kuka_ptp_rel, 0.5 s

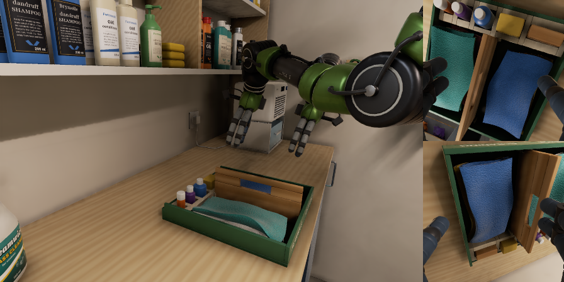R joints -3 -19 126 -19 -97 -88, 380 -191 164, 19 37 -91, -5 93 37, 99, tips 0 -59 146, 12 58 147, -12 57 147. L joints -38 22 84 11 -79 132, 539 -114 193, 18 25 -95, 15 -96 -23, 99, tips 0 59 146, 12 -58 147, -12 -58 147. Torso joints 834. Base. Camera 292 553 386, 43 -86 -27, -89 -45 2

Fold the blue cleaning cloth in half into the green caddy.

R: PTP_REL {A1 4.22, A2 1.60, A3 1.41, A4 -2.25, A5 0.86, A6 -7.56}
R: GRIP(99.9)
L: PTP_REL {A1 9.50, A2 -10.76, A3 17.30, A4 4.09, A5 -1.35, A6 -0.72}
L: GRIP(99.6)
